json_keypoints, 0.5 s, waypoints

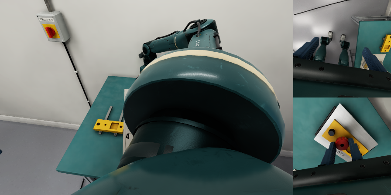R 292 -689 64, 0 -1 -100, -34 -94 1, 33. L 416 -21 287, 0 0 -100, 0 -100 0, 110. Base. Head -68 44. Camera 60 -76 582, 27 -66 -70, -93 -38 0
{"right": {"points": [291.3, -688.0, 183.5, 300.5, -664.6, 63.2, 282.5, -714.3, 63.8]}, "left": {"points": [415.9, -20.6, 406.9, 415.9, -85.6, 286.9, 415.9, 44.4, 286.9]}, "base": [0.0, 0.0, 0.000], "head": [-1.182, 0.776]}

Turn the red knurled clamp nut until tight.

{"right": {"points": [291.3, -688.1, 183.7, 303.0, -657.5, 63.3, 279.8, -721.6, 64.1]}, "left": {"points": [415.9, -20.5, 406.9, 415.9, -85.5, 286.9, 415.9, 44.5, 286.9]}, "base": [0.0, 0.2, 0.000]}
